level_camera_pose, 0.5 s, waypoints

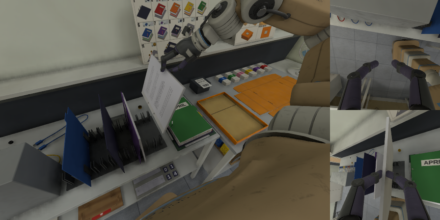R 2 236 442, -65 72 25, 75 56 36, 1, tips 0 -10 145, 0 8 144. L -508 257 -84, 0 100 0, 80 0 60, 30, tips 0 24 146, 0 -23 147. Base. Head -37 46. Camera 605, 0 72 69, 100 0 0
R500559360435572525575556536001t500500500i500500500 L373564229500600500580500560030t500500500i500500500 B500500500 E500500

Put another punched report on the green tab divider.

R528587374415550515552581525000t500520489i500472484 E501500
